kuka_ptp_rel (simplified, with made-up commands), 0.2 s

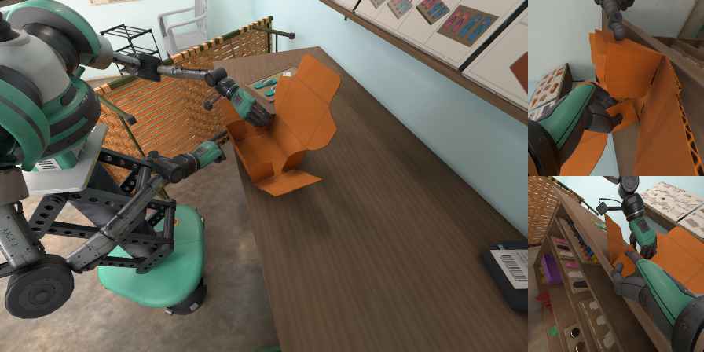R joints 5 37 -34 126 28 -35 0, 410 -13 803, 31 33 -89, 62 65 45, 0, tips 39 83 86, 27 144 97, 5 40 64, -10 38 58, -21 38 54. L joints 43 42 -47 102 59 -37 -64, 593 88 859, 73 -3 -68, -3 100 -7, 0, tips 16 -43 123, 22 -56 124, 6 -54 124, -14 -80 123, -27 -82 109. Torso joints 232. Base. Camera 476 -617 1369, 10 66 -75, 98 -20 -4

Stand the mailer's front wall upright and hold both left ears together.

R: PTP_REL {A1 -0.49, A2 -2.44, A3 0.64, A4 0.78, A5 -3.63, A6 -3.76, A7 2.01}
R: GRIP(0.6)
R: SET_index({index_x -1.3, index_y 0.6, index_z -0.5})
L: PTP_REL {A1 0.04, A2 -0.53, A3 -0.14, A4 -0.02, A5 -1.45, A6 -0.16, A7 0.88}
